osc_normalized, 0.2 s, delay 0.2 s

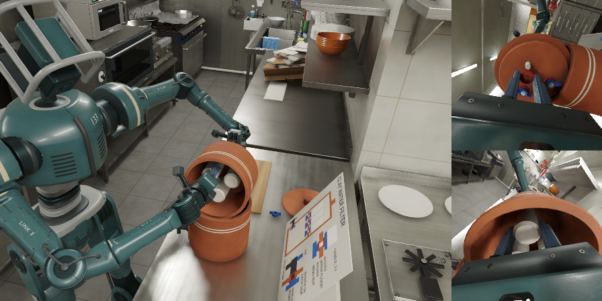R 400 234 284, -26 96 -11, 56 24 80, 48. L 377 376 269, 26 -96 11, 2 -11 -99, 27. Base. Camera 887 -552 919, -42 75 -51, 86 51 4

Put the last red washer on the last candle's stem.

[0.000, 0.000, 0.000, 0.000, 0.000, 0.000, 0.29, -0.033, -0.035, 0.006, 0.000, 0.000, 0.000, 0.99, 0.000, 0.000, 0.000]
